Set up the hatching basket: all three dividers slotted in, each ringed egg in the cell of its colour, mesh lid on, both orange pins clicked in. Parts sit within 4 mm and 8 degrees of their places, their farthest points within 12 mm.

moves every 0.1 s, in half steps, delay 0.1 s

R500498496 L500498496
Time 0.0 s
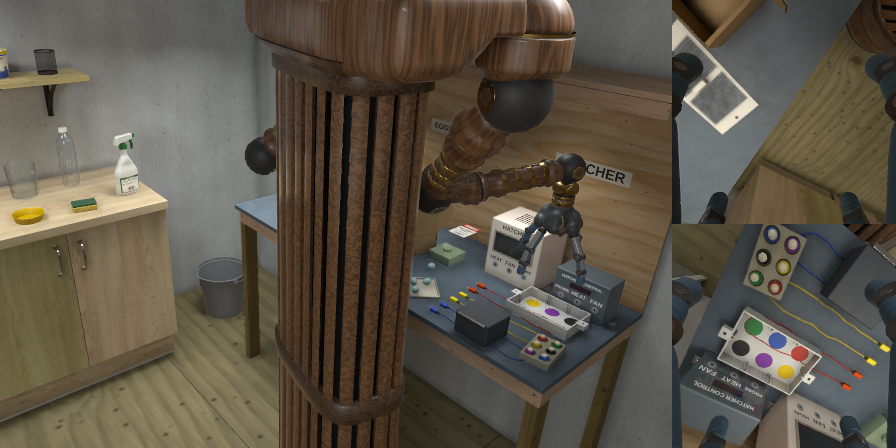C525 R666693616500600500453500588195t500390679i609500679m500609679r391500679e569628578 L513686729500600500547500412195t500610679i610500679m500390679r390500679e458630642

R490482493500506500500t500506500i494500500m500494500r506500500
R477458485500516500500t500512500i489500500m500489500r511500500
R465434480500524500500t500511500i489500500m500489500r511500500
R455418474500528500500t500508500i489500500m500489500r511500500e453470514
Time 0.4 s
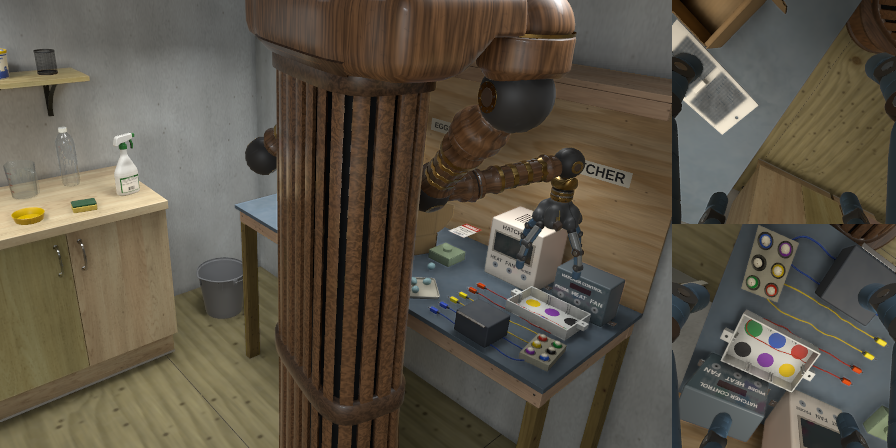C525 R663687614500600500460500592181t500400679i601500679m500601679r399500679e566627578 L513686729500600500547500412195t500610679i610500679m500390679r390500679e458630642

R455418474500528500500t500505500i489500500m500489500r511500500e447448529
R461430478500526500500t500505500i489500500m500489500r511500500e448426543
R475454485498518502500t500506500i489500500m500489500r511500500e464436538 L500498498
R490480493498508502500t500507500i489500500m500489500r511500500e487468519
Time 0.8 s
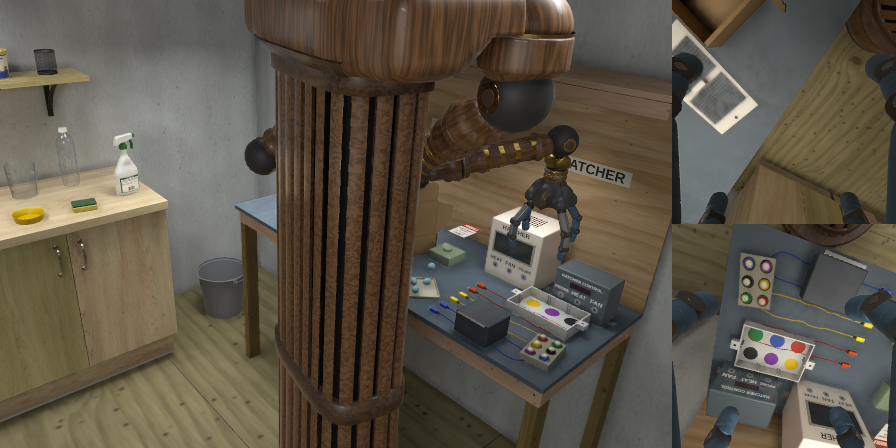C525 R654671610501600501479499598160t500408679i587500679m500587679r413500679e555617583 L513686729500600500547500412195t500610679i610500679m500390679r390500679e458630642

R500496494t500508500i489500500m500489500r511500500e498490506
Rt500508500i489500500m500489500r511500500
Rt500509500i489500500m500489500r511500500
Rt500509500i489500500m500489500r511500500
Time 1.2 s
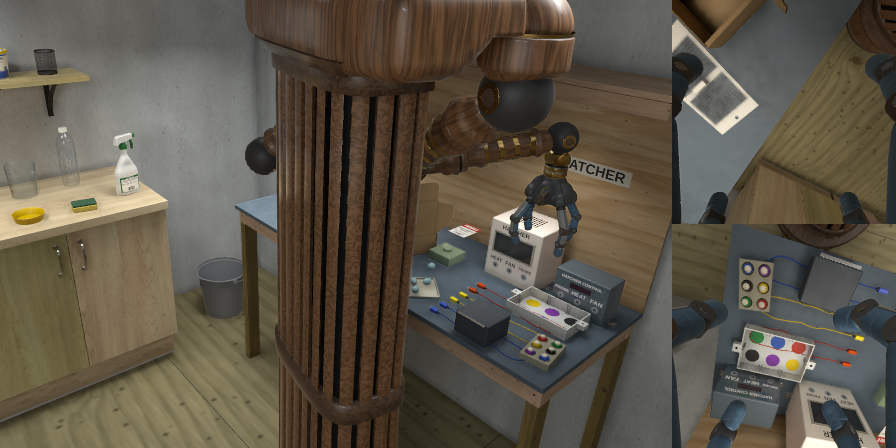C525 R654670609500600500481500598136t500418679i574500679m500574679r426500679e553613585 L513686729500600500547500412195t500610679i610500679m500390679r390500679e458630642

Rt500509500i488500500m500488500r512500500
R496496496t500509500i488500500m500488500r512500500
Rt500510500i488500500m500488500r512500500
Rt500512500i487500500m500487500r513500500
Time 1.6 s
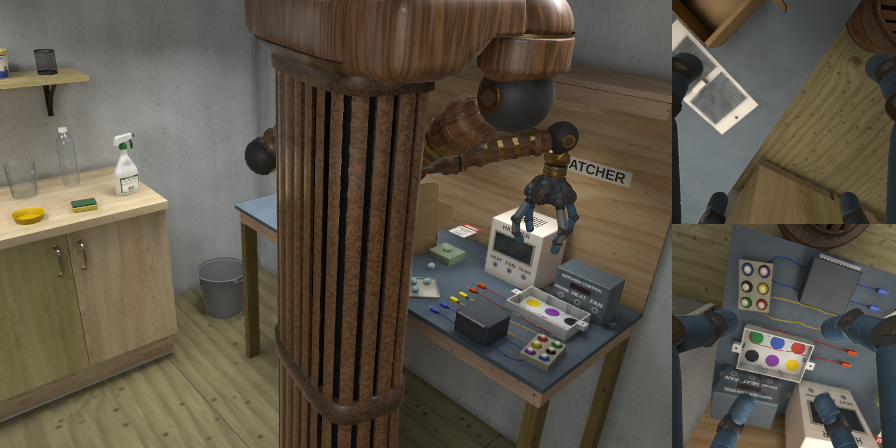C525 R653670609500600500480500598111t500430679i560500679m500560679r440500679e553613585 L513686729500600500547500412195t500610679i610500679m500390679r390500679e458630642

R500498496t500512500i487500500m500487500r513500500
Rt500513500i487500500m500487500r513500500
Rt500513499i487500499m500487499r513500499
Rt500513499i487500499m500487499r513500499
